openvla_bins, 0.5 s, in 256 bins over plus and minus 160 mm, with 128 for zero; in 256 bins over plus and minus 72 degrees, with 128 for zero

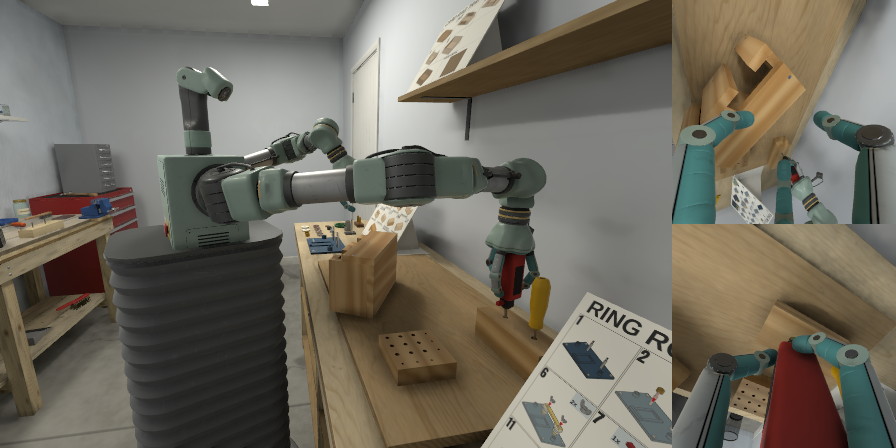R 373 142 725, -3 98 22, 16 22 -96, 31, tips 0 -15 143, 28 3 142, -21 17 146. L 90 -74 1019, 53 84 13, 52 -44 73, 76, tips 0 46 146, 40 -23 147, -40 -23 147. Base. Camera 462, -1 -97 -22

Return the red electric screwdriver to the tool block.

127 127 128 128 128 128 84 128 103 138 153 141 140 100 145 143 128 128 128 128 128 128 136 128 128 128 128 128 128 128 128 128 128 128 128
